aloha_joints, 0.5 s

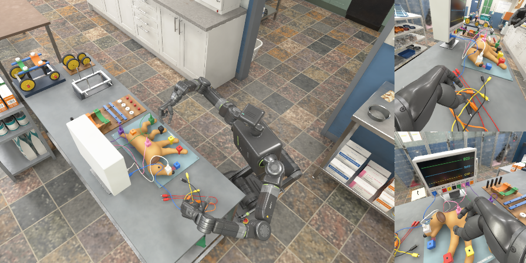R joints 119 80 -71 113 -86 69 -109, 502 -303 251, 23 63 -74, 94 -34 0, 10, tips 15 29 124, 16 64 125, 6 44 74, -10 40 66, -21 39 59. L joints 79 43 -41 81 110 -83 9, 548 164 117, -45 -54 -72, -77 64 1, 9, tips 15 -30 124, 15 -64 125, 6 -43 74, -10 -40 66, -22 -39 60. Torso joints 151. Base. Camera 852 729 1446, -31 -57 -76, -90 43 5
[1.387, 0.757, -0.721, 1.409, 1.926, -1.456, 0.162, 0.09, 0.015, -0.030, 0.124, 0.015, -0.064, 0.125, 0.006, -0.043, 0.074, -0.010, -0.040, 0.066, -0.022, -0.039, 0.060, 2.081, 1.400, -1.243, 1.966, -1.497, 1.202, -1.902, 0.10, 0.015, 0.029, 0.124, 0.016, 0.064, 0.125, 0.006, 0.044, 0.074, -0.010, 0.040, 0.066, -0.021, 0.039, 0.059, 0.151, 0.000, 0.000, 0.000]

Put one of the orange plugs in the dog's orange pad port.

[1.404, 0.538, -0.785, 1.133, 1.941, -1.620, -0.159, 0.10, 0.015, -0.029, 0.125, 0.015, -0.065, 0.125, 0.006, -0.043, 0.075, -0.010, -0.040, 0.066, -0.021, -0.039, 0.060, 2.082, 1.401, -1.243, 1.967, -1.496, 1.202, -1.902, 0.10, 0.015, 0.029, 0.124, 0.015, 0.064, 0.125, 0.006, 0.044, 0.074, -0.010, 0.040, 0.066, -0.021, 0.039, 0.059, 0.151, 0.000, 0.000, 0.000]
